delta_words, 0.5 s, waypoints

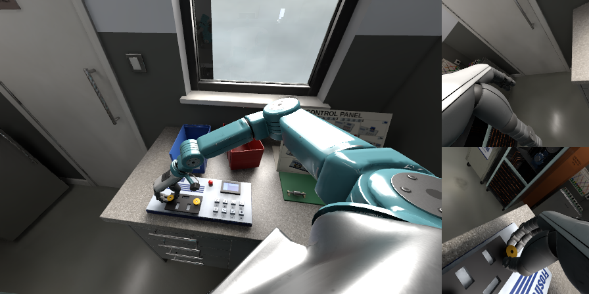R -188 509 296, 1 100 1, -99 1 -16, 17, tips 15 31 124, 24 63 125, 6 62 125. L -485 213 29, 0 100 0, 60 0 -80, 96, tips 15 12 123, 21 -106 124, 4 -106 125. Base. Head -37 41. Camera 565, 0 66 75, 100 0 0

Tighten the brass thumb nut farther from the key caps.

R left 1 near 1 cw 50 close 14t502513496i499495498m500495498 L right 0
